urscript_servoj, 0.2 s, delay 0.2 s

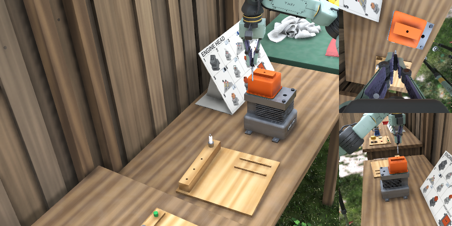R joints 37 114 -62 95 -61 113 -59, 643 124 332, 0 0 -100, -78 -62 0, 7. Torso joints 619. Base. Camera -441 1065 1088, 73 -39 -56, -53 -84 -11
servoj([0.6484, 1.9884, -1.0767, 1.6526, -1.0724, 1.9773, -1.0293])
rq_move(240)
set_torso([0.619])
set_base([0.000, 0.000, 0.0000])

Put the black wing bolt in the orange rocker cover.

servoj([0.7933, 1.9967, -1.0560, 1.6299, -1.0645, 2.0071, -1.2283])
rq_move(255)
